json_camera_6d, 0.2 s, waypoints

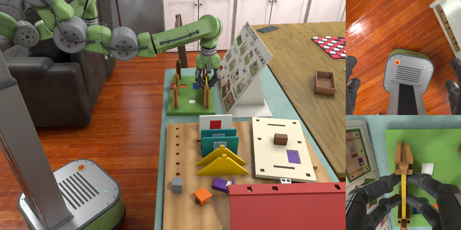R 141 -129 1170, 5 72 69, -100 1 6, 4, tips 18 -9 147, 18 11 147, -18 10 147, -18 -10 146. L -381 -312 1445, 4 82 57, 82 30 -49, 126, tips 18 74 147, 18 -74 147, -18 -74 147, -18 74 147. Base. Camera 679, -4 -82 -57
{"right": {"position": [0.141, -0.129, 1.170], "rotation": [-0.040, 0.693, -0.720, -0.998, 0.005, 0.060], "gripper": 0.004, "thumb": [0.018, -0.009, 0.147], "index": [0.018, 0.011, 0.147], "middle": [-0.018, 0.010, 0.147], "ring": [-0.018, -0.010, 0.146]}, "left": {"position": [-0.381, -0.312, 1.445], "rotation": [0.574, -0.486, 0.659, 0.818, 0.297, -0.493], "gripper": 0.126, "thumb": [0.018, 0.074, 0.147], "index": [0.018, -0.074, 0.147], "middle": [-0.018, -0.074, 0.147], "ring": [-0.018, 0.074, 0.147]}, "base": [0.000, 0.000, 0.000]}

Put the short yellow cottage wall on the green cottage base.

{"right": {"position": [0.140, -0.127, 1.171], "rotation": [-0.046, 0.691, -0.721, -0.998, 0.001, 0.066], "gripper": 0.016, "thumb": [0.018, -0.016, 0.147], "index": [0.018, 0.017, 0.147], "middle": [-0.018, 0.017, 0.147], "ring": [-0.018, -0.016, 0.146]}, "left": {"position": [-0.381, -0.312, 1.446], "rotation": [0.580, -0.481, 0.658, 0.814, 0.304, -0.495], "gripper": 0.126, "thumb": [0.018, 0.074, 0.147], "index": [0.018, -0.074, 0.147], "middle": [-0.018, -0.074, 0.147], "ring": [-0.018, 0.074, 0.147]}, "base": [0.000, 0.000, 0.000]}
